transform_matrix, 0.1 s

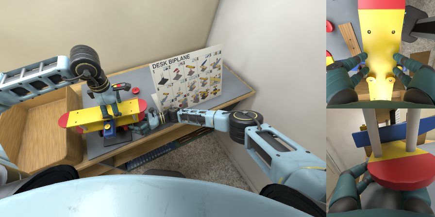R 353 179 63, -32 95 -8, 94 30 -17, 25, tips 19 -21 130, 19 21 130, -19 22 130, -19 -23 130. L 366 227 195, 1 1 -100, -95 -31 -1, 50, tips 19 32 122, 19 -34 125, -19 -34 126, -19 36 125. Base. Head 5 57. Camera 123 7 602, 54 4 -84, 8 -100 0
right matrix: 0.134 0.939 -0.316 0.353 0.123 0.301 0.946 0.179 0.983 -0.166 -0.076 0.063; gripper: 0.025; thumb: 0.019 -0.021 0.130; index: 0.019 0.021 0.130; middle: -0.019 0.022 0.130; ring: -0.019 -0.023 0.130
left matrix: 0.308 -0.951 0.006 0.366 -0.951 -0.308 0.008 0.227 -0.005 -0.008 -1.000 0.195; gripper: 0.050; thumb: 0.019 0.032 0.122; index: 0.019 -0.034 0.125; middle: -0.019 -0.034 0.126; ring: -0.019 0.036 0.125
base: 0.000 0.000 0.000
head: 0.080 0.998

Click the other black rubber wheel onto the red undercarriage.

right matrix: 0.134 0.939 -0.316 0.353 0.124 0.301 0.946 0.180 0.983 -0.166 -0.076 0.063; gripper: 0.011; thumb: 0.018 -0.001 0.122; index: 0.021 -0.013 0.112; middle: -0.017 -0.013 0.111; ring: -0.017 0.013 0.111
left matrix: 0.307 -0.952 0.004 0.365 -0.952 -0.307 0.004 0.227 -0.002 -0.005 -1.000 0.192; gripper: 0.033; thumb: 0.019 0.029 0.121; index: 0.019 -0.024 0.122; middle: -0.019 -0.025 0.124; ring: -0.019 0.026 0.122
